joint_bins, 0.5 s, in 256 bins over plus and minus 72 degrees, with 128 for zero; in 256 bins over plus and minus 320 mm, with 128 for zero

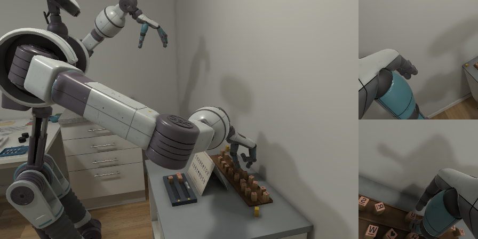R joints 79 38 -84 96 30 -71 79, 771 -128 74, 2 -1 -100, 98 -19 3, 11, tips 21 36 153, 23 80 155, 9 54 93. L joints 18 89 37 123 90 -92 32, 480 462 584, 0 0 -100, -100 0 0, 119, tips 21 14 152, 30 -130 154, 6 -130 154. Torso joints 531. Base. Camera 278 -1091 619, 20 93 -30, 97 -22 -3

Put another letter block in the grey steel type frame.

128 127 128 126 128 129 127 22 128 128 128 128 128 128 128 128 128 128 128 128 128 128 128 128 255 128 128 128 128 128 128 128 128 128 128 128 128 128
